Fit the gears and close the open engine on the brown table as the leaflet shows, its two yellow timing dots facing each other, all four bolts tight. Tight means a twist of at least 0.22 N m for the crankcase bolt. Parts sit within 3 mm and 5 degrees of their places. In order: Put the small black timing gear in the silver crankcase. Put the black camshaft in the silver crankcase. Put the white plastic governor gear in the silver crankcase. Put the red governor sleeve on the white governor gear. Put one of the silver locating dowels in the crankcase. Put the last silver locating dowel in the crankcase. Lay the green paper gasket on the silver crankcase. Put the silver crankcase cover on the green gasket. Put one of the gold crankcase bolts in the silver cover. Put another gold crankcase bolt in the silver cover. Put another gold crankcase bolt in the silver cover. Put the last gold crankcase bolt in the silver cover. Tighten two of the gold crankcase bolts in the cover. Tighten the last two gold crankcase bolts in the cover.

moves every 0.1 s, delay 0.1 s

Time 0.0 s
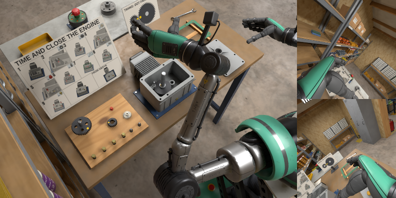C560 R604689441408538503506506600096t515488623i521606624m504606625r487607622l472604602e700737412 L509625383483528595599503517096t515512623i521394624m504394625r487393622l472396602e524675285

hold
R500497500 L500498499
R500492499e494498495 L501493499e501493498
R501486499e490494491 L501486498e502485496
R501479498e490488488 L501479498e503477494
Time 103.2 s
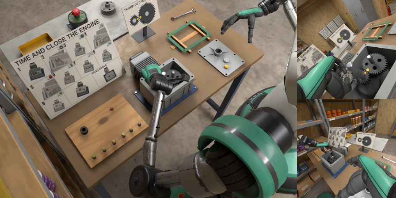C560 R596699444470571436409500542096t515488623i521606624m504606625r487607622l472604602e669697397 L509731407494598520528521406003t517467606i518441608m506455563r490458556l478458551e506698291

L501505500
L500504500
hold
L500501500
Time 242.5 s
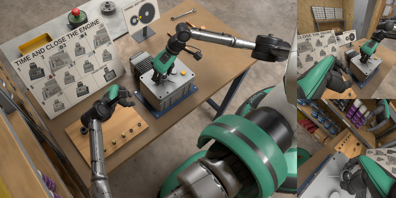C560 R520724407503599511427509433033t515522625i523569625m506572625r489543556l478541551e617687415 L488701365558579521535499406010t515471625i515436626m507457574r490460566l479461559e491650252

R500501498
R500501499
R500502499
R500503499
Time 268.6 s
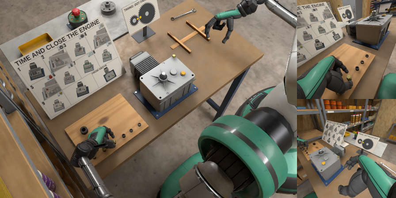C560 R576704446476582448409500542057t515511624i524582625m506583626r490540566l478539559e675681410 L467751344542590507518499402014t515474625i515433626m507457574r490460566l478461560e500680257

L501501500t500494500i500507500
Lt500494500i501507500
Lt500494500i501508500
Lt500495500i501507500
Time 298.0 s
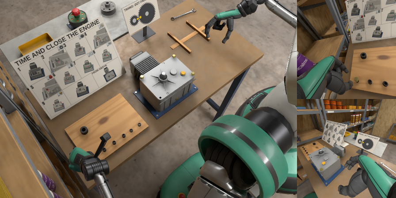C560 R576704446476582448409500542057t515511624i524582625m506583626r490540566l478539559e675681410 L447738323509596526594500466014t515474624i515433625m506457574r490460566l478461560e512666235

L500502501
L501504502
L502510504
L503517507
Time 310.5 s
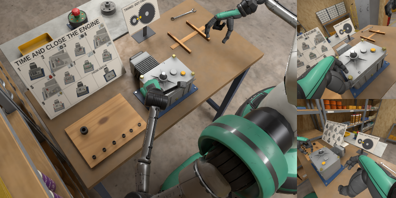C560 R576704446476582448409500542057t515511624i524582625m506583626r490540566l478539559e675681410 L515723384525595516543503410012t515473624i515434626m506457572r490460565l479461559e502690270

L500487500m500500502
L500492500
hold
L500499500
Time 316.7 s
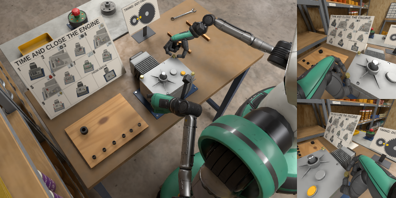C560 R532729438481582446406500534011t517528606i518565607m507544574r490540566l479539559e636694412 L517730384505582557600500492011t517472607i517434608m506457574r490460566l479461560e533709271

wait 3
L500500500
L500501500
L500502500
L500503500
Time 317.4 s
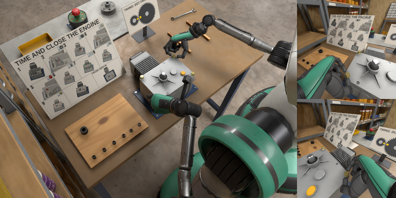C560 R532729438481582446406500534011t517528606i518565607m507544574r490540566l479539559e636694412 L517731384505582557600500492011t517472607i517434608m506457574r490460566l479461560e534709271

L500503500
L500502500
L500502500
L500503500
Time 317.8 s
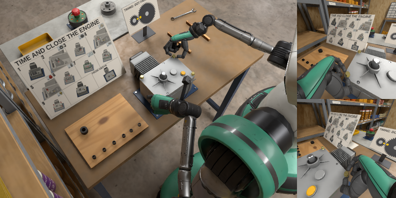C560 R532729438481582446406500534011t517528606i518565607m507544574r490540566l479539559e636694412 L516732384505582557600500492011t517472607i518434608m506457574r490460566l479461560e534709270

L500503500
L500499500
hold
Li500501500
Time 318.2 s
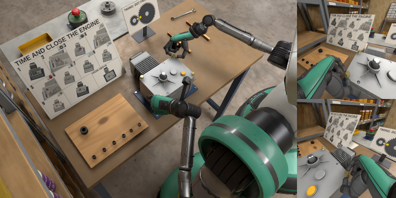C560 R532729438481582446406500534011t517528606i518565607m507544574r490540566l479539559e636694412 L516732384504582557600500492011t517472607i518434608m506457574r490460566l479461560e534709270

hold
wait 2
R500500500
R500501500
R500502500
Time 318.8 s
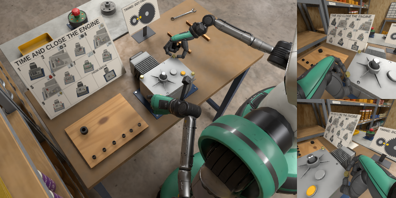C560 R532729438481582446406500534011t517528606i518565607m507544574r490540566l479539559e636694412 L516732384505582557600500492011t517472607i518435608m506457574r490460566l479461560e534709270

R500502500
R500502500
R500502500
R500503500
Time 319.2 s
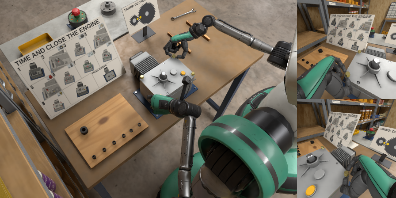C560 R532730438481582446406500534011t517528606i518565607m507544574r490540566l479539559e636694412 L516732384505582557600500492011t517472607i518435608m506457574r490460566l479461560e534709270

R500500500
hold
hold
hold
Li500499500
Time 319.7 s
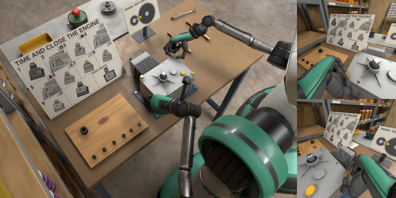C560 R532730438481582446406500534011t517529606i518565607m507544574r490540566l479539559e635694412 L516732384505582557600500492011t517472607i518434608m506457574r490460566l479461560e534709270

Rt500500501
hold
R501497499 L500497500
R501494499t500501500i500499500 L500494500t500498500i500501500
R500494499t500505500i500496501 L500494500t500495500i500505500
hold
Ri500495500 Li501505500
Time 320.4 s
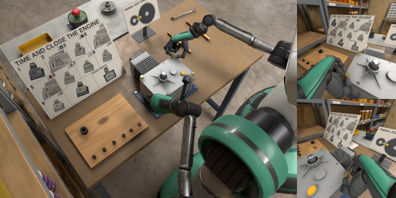C560 R532729438481582446406500534009t518530607i518564608m507544574r490540566l479539559e636694412 L516730384505582557600500492009t517470607i518435608m506457574r490460566l479461560e534709271

Rt500502500i500499500 Li501505500
Lt500499500i501505500
Rt500502499 Li499500500
Lt501496497i501505497m500500499r500500499l500500499
Rt500501500 L501500500t501489493i502512492m500500497r500500497l500500497
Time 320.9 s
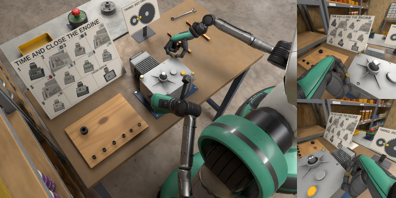C560 R532729438481582446406500534003t517535606i518562609m507544574r490540566l479539559e636693412 L516730384505582557600500492003t518467607i518440608m506457574r490460566l479461560e534709271

Rt500503498i501493497m500500499r500500499l500500499 Lt502483489i504518488l501500497
Rt502510494i503486493m500500497r500500497l500500497 Lt502483490m500500497r500500497
Rt502517489i504481488 Lt502482490i504519488m500500497r500500497l501499498
R501499500500501500500m500500497r500500497l501500497 Lm500500497r500500497l501500498
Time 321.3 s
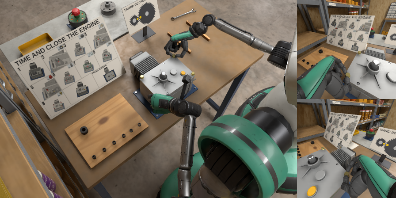C560 R532729438481582446406500534003t518535606i519562608m507544572r490540564l479540557e636694412 L516730384505582557600500492002t518466606i518441608m507457571r490460562l479461557e534709271

R502499499500511500500t502518489i503481488m500500497r500500497 L500500500501511500500m500500497r500500497l500500498
R502500499500524500500m500500497l501501498 L499500501500525500500m500500497r500500497l500500498
R503500498500533500500m500500497r500500497l500500498 L499501501500534500500e451471478
R503500497500535500500m500500497l500500498 L500501501500536500500m500500497r500499498l500499498
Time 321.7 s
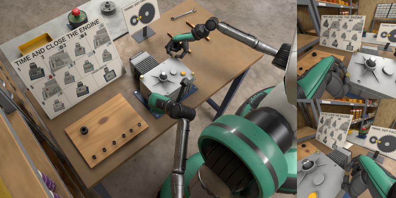C560 R532729438467582453419501558003t518535606i518562609m507544568r490540560l479540554e644696409 L516730384520582554594500465002t517466606i518440609m507457566r491460559l479460553e523703265

R502500496500536500500m500500497r500501497l500500498 L500501501500536500500
R502500496500536500500e503523467 L501502501500537500500
R502500496500536500500m500500497r500501498l500501498e492526460 L502502501500537500500t503485492i504520486m500499498r499499499l500499499
R501500496501535500500 L502502501499536499500
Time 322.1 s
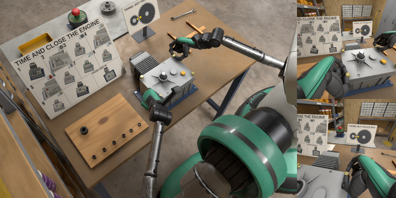C560 R532729438449582475457500590003t517535606i518562609m507544564r490541558l478540552e646704397 L516730384543582537565501424001t517464605i518440609m507456564r490459557l479459552e503687262

R501500496501536500500 L502502501499536499500
R501500495500536500500t503515491m500501499r500502499l500501499 L502503501499536500500m500499500r500499499
R501500495500536500500e471510475 L502503501500536500500e491500527
R500499495500536500500e474502495 L503502501500536500500
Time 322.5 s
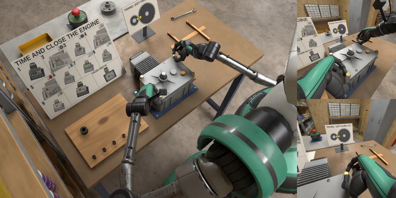C560 R532729439443582503505500600001t518537605i518562609m507545562r490542556l478542551e637711382 L516730385556582512521500402001t519465606i519443607m507455563r490458556l478458551e493679271

R500499495500536500500e473496509 L504502501500537500500t501483490i504518489r500499499
R500499495500535499500t501513493i503483489e469493513 L505502501500537500500
R500499496500525499500t500506497i501492496e475493511 L505502500500537499500
Rt499500500i500501500 L505502499500536500500t500485492i503515491
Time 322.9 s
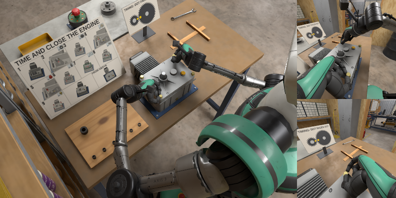C560 R532729439449582526545500589001t519537606i518561609m507545562r490542556l478542551e629710385 L516730385556582487478500403001t519465606i519443607m507455563r490457556l478458551e493682283

R501499498500503500500t500499500 L505502498500526500500t500494497i501507497
Rt500497501i500502500 L504502497500513500500t500501500i500501500
Rt500497500i500503500 L504502496i500499500
Rt500495500i500504500 Lt501502500i500498499
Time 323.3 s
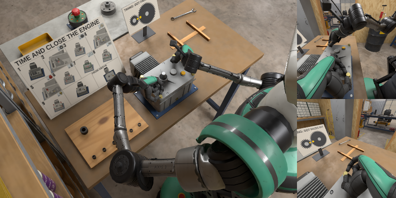C560 R532729438450582529550500586004t518535606i518564609m507545562r490542556l478542551e625709386 L516730385551582472451501413002t518465606i518441607m507455563r490457556l478458551e493684297

Rt500495500m500499504r500500503l500499503 Lt501503501i500498500
Rt499496500i499501499m500499506r500499504 Lt501505501i500496500m500500501r500500501
R500500500t499497500m500500507r500497504l501498506 Lt499505501i499494501m500501505r500501502l500501504
Rm500500506r500498505l501499503 Lt499503500i499493502m500502507r500502506l500501503
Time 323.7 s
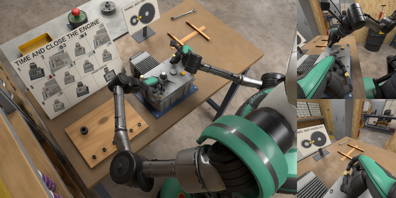C560 R532728438450582529550500587010t518530606i518566608m507544567r490542559l478541553e625709386 L517730384551582472450501413008t519470607i518439606m507455564r490457556l478459551e493684297

Rm500500505r500499505 Li499496501m500501507r500501503l500502506
Rm500500504r500501503l500500502 Li500499500m500500506r500501506l501501504
Rr500500502 Li500501500l501501504
Rr500500502 Lr500501504
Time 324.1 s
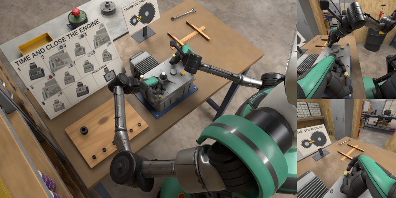C560 R532729438450582529550500587011t517529606i517566608m507544574r490540565l478540557e625709386 L517730384550582472450501413012t518472607i517433608m507456573r490460564l479461558e493684297

Ri500499500l500500502 Li500501500r500500502
hold
Lr500500501
R500500501500494500500l501499501e509498508 L499499500500495501500t499500500m500500501
R500500503500481500500 L499499500500481501500
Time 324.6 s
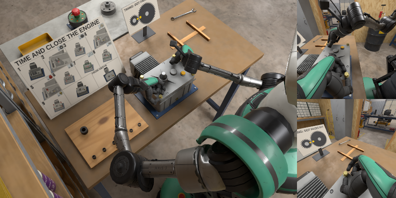C560 R532729438450582528550500587011t517529606i517565608m507544574r490540566l478540559e625709386 L517730384550582472450501413011t518472607i517434608m507456574r490460566l479461559e493684297

R501500505500469500500e540493524 L499499499499469501500
R502500504499463500500e545489527 L500500497499463500500
R502500502499462500500e543484528 L500500496500462500500
R501500502499462501500 L501500496501462500500
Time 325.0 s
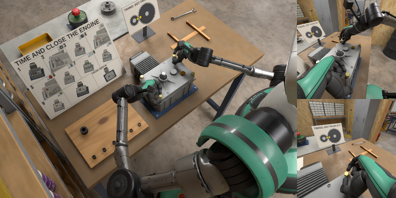C560 R532729439443582502504500600011t517529606i517565608m507544574r490540566l479539560e642705397 L516730384557582497497499400011t517472607i517434608m507456574r490460566l479461559e493681278

R501499502500462501500 L501500496501463500500
R501499503500464501500 L502500497500465499500
R500499503499465500500 L503500498500466499500
R500500503499464500500 L503500499500465500500
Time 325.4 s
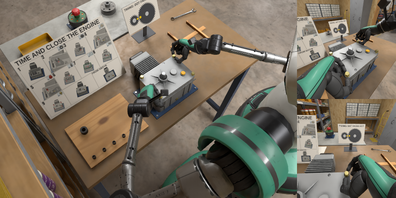C560 R532729438450582474455500589011t517529606i517565608m507544574r490540566l479539560e651695409 L517730384551582525545499411011t517472607i517434608m507456574r490460566l479461559e494678266

R500499503499463501500 L502500499500463500500
R500499504499463501500 L501500499501461500500
R499498504499463501500 L500500498500461501500
R498498503500462501500 L500500498500461501500
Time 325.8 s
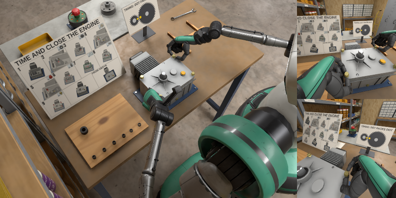C560 R532729438469582452417501556011t517529606i517565608m507544574r490540566l479539560e647685419 L517730384533582548583500444011t517472607i517434608m507456574r490460566l479461559e508692262

R497498501500462501500 L501500499499461501500
R497499501500462500500 L502502499499461500500
R497499500500465500500t500503501i500496500 L502501500499464500500t500497500i500503500
R498499499500478500500t500504501i501495500 L501502500499477500500t500495500i500505500
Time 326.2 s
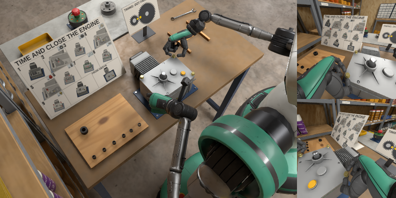C560 R532729438493582443401500513011t517529606i517565608m507544574r490540566l479539560e634684421 L517730384508582557599500487011t517471607i517434608m507456574r490460566l479461559e524704268

R500499499500492500500t500504500i501495499 L501501500i501505500
R501500500500499500500t500503500i501494500 Li501505500
Ri500499500 Li500505500
Rt500502500 Lt500498500i500505500
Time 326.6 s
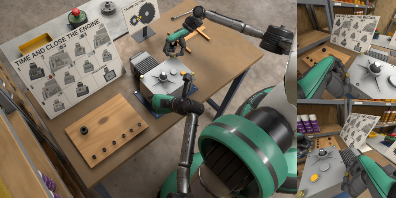C560 R532728438500582442400500499004t517534607i518561609m507544574r490540566l479539560e625681421 L516730384500582557600500500003t517467607i518441608m507456574r490460566l479461559e531709273

Rt501501498i501494497l500500499 Lt500502499i500501499
Rt501508495i502487493m500500497r500500497l500500498 L501501500t501498498i501504498m500500499r500500499l500500499
Rt502515491i504481488l501500497 Lt501497498i501505498m500500498r500499498
Rt502516491i504481487m500500497r500500497 Li501505498m500500497l500500498
R502500500500503500500t502517491i504480488m500500497r500500497l501500497 L501500500500503500500r500500498e493497497
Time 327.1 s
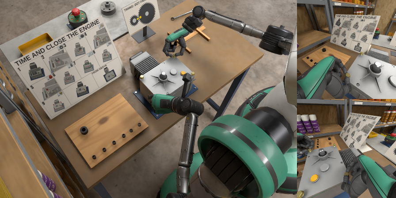C560 R532729438500582442400500499002t518534605i518560608m507544572r490540564l479539558e625681421 L516730384500582557600500500003t517467606i519442608m507456573r490460565l479461559e531709273

R503500500500516500500i504480487m500500497r500500497 L500501501500516500500e477488486
R504501500501529499500m500500497r500500497l500500498 L499501501500529500500
R505501499501537499500m500500497r500500497l500500498 L499501501500536500500
R505501499500538500500 L500501502500538500500e450462481
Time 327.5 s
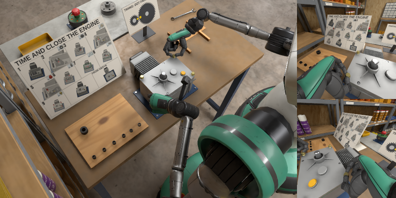C560 R532728438486582445403501525002t518535606i519560609m507544568r491540560l479539555e639684420 L516730384515582555597500474002t518466606i519442607m507456571r490460563l479461557e519701266

R505502498499538501500m500500497r499501498l500501498 L500501502500539500500
R504502497499537501500 L501501502500538500500t500497498i501505498m500500499r500499499l500499499
R504502496500537500500m500500497r500501498 L501501502500538499500i501506498m500500498
R503502496500537500500m500501498l500501499 L502501502499537499500t501496499
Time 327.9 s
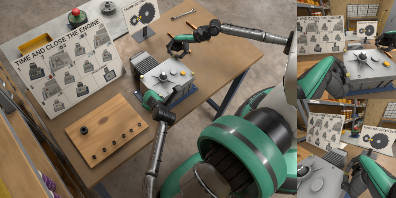C560 R532728438463582457425500566002t519535606i519559609m507544565r490540558l479540553e650685419 L516730384538582543575500434002t518466605i519442607m507456571r490459563l478461557e504689263

R502501496500536500500 L501501502500536500500t501497499
R502501496500535500500r499501499l500501499 L501502502500535500500t501496498i501507498r499500499
R501501496500536500500 L501502502500535500500
R501501496500537500500 L502502502500537500500t500494497i501508497m500500499l501500499
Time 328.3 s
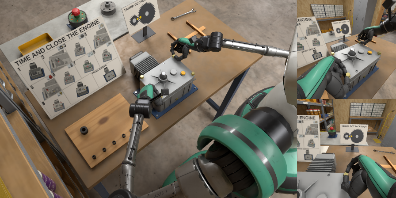C560 R532728439446582484471500596001t519535606i519558608m507545563r490541556l478541551e649697407 L516730385555582516528500404002t518466606i519442607m507456569r490459562l478460556e491676272

R500501496500538501500t501517489i503482488r500502499l500501499 L502501502500538500500
R500501496501538500500e462520473 L502501502500538500500t500493496i501509496r500500499
R499501496501538500500e456514476 L503501501500538500500
R498501497500536500500t500514492i502485491e454509479 L503501501500537499500t501493497i502508496m500500499l500500499
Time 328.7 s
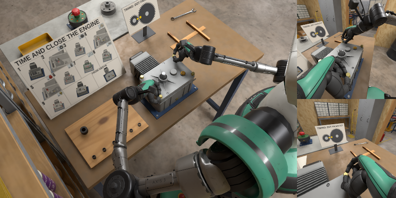C560 R532728439443582509517500599002t519535606i519558608m507545563r490543556l478542551e639705398 L516730385556582490484500401002t518466606i518442607m507456569r490459561l479460555e491680283

R498501497500525500500t500506497i501494497 L502501500500525499500t501498499i501503499
Rt501500500i499500500 L502501499500511500500t500501500i500499500m500500501r500500501l500500501
Rt500498500i499501500 Lt500502500m500500501r500500501l500500501
Rt501497501i500502500 Lt500503501i499498500
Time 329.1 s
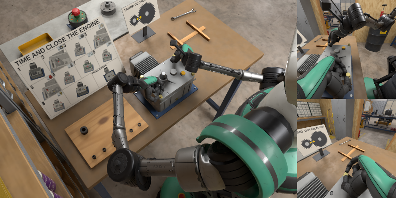C560 R532729439450582528550500587002t519535606i519559608m507545563r490543555l478542550e626707392 L516730385550582472450500413002t517466605i519441607m507456569r490459561l478460555e492681297

R500500499t500497501i500502500 Lt500503500i499497500
Rt500495502i499506500m500500501r500499501l500499501 Lt500505500i499494500
Rt499496500i498507499m500499505r500500503 Lt500503500i499494500m500500502r500500502l501500502
Ri499505499m500499506r500499504l501498505 Lm500500504
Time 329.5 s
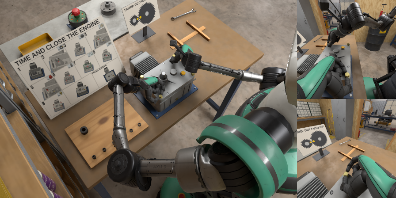C560 R532729439450582528549500587009t519530608i518564608m507545563r490542556l478542551e627707392 L516730384550582472450500413010t517471606i518436607m507456569r490459562l478460556e492681297

Rt499499499i500501500m500500506r500498507l501499504 Li500499501m499500504r500501503l500500502
R500499500500499500500i500499500m500500506l501499506 L500499500500499500500r500500502l500500502
R500500501500487500500m500499505r500501503 L500500499500487500500m500500502r500500502
R501500502500473500500r500500502l501499503 L499500498500473500500i500501500
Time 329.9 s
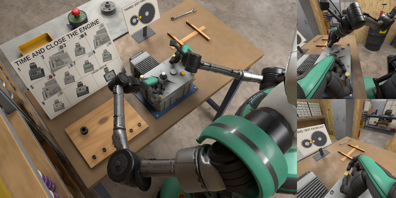C560 R532729439450582527548500588012t518528606i518566608m507544572r490541563l479540557e628707393 L516730385550582473452500412012t517472606i518434608m506456573r490460565l478460559e492681294

R503500502500465500500r500500502l500500502e545490522 L499501496500464500500m500500501l501501501
R503499501500463501500l500500501 L501500496500463500500
R502500502499462501500r500499501 L501500496500462500500
R501500503499462500500 L501500497500463500500
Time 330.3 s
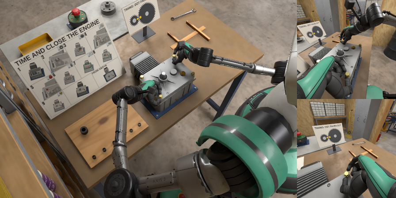C560 R532729438443582502502500600011t518528606i517566608m507543574r490541565l479539559e645702402 L516730384557582498498499400011t517472606i518434608m506456574r490460566l479461560e491678276

R500499504499463500500e526471531 L502500497500464500500e506495469
R500499503499464501500e519468531 L502500498500465500500
R500499503499465501500 L502499498501465500500e519518478
R501499503500465501500 L502499498501465500500
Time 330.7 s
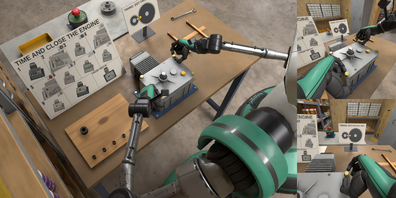C560 R532729438450582473453501588011t518528606i517566608m507543574r490540566l479539559e652690414 L517731384551582526546499411011t517472606i518434608m506456574r490460566l479461560e495679265

R500499504500464501500 L502500498500464500500
R500498504499464500500 L501500499500462500500
R498498504499463500500 L500501499500461500500
R497498502499462501500 L500501499500461500500
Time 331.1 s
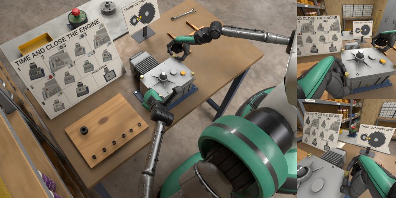C560 R532729438466582455421501561011t518528606i517566608m507543574r490540566l479539559e649683420 L517730384536582545579500438011t517472606i518434608m506456574r490460566l479461560e505690262

R497498501499462501500 L501501499499461500500
R497499500500462501500 L502501499499461500500i500501500e550535529
R498498500500471501500t500505500i501495500 L502502499499470500500t500495501i500505500
L501501500499485501500
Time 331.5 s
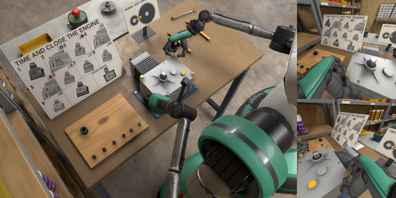C560 R532729438496582442400500506011t518528606i518566608m507543574r490540566l479539559e627680422 L517730384505581558600500493011t517471606i518435608m506456574r490460566l479461560e528708272

Ri500495500 Lt500496500i501505500
Rt500502500i500495500 L501501500499499500500i501506500
Ri499500500 Lt500503500
Rt500502500i500501500 Lt500503500i500501499
